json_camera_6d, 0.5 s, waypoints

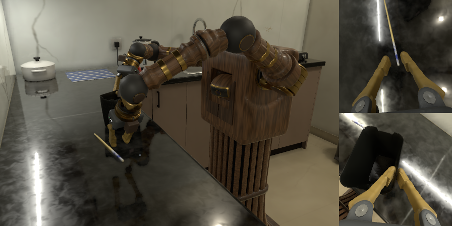R -210 -82 1132, -36 88 -31, -82 -14 55, 2. L -149 79 839, -29 67 69, 82 -20 54, 26. Camera 1301, 0 -93 -35
{"right": {"position": [-0.210, -0.082, 1.132], "rotation": [-0.443, -0.456, -0.772, -0.822, -0.139, 0.553], "gripper": 0.002}, "left": {"position": [-0.149, 0.079, 0.839], "rotation": [-0.499, -0.718, 0.485, 0.818, -0.205, 0.538], "gripper": 0.026}}

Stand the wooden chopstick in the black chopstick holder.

{"right": {"position": [-0.210, -0.082, 1.132], "rotation": [-0.443, -0.457, -0.771, -0.821, -0.137, 0.554], "gripper": 0.000}, "left": {"position": [-0.158, 0.129, 0.868], "rotation": [-0.493, -0.720, 0.489, 0.823, -0.203, 0.530], "gripper": 0.026}}
